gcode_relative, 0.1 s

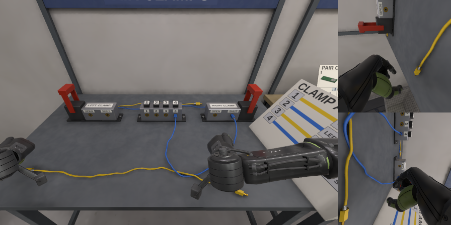R 423 -205 108, 26 -70 -66, 93 36 -1, 20, tips 15 22 124, 15 71 125, 6 44 74, -10 40 66, -22 39 59. L 418 545 85, 3 77 -64, -100 4 0, 20, tips 15 -22 124, 15 -71 125, 7 -43 74, -10 -40 66, -22 -39 59. Base. Head 0 37. Camera 109 2 531, 79 0 -61, 0 -100 0

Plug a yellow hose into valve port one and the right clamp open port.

T1 G91 G1 X-5.4 Y-1.2 Z-1.3 A0.0 B0.0 C-2.1 S20.0
T2 G91 G1 X-1.0 Y-0.5 Z-1.7 A0.0 B0.0 C0.0 S19.7
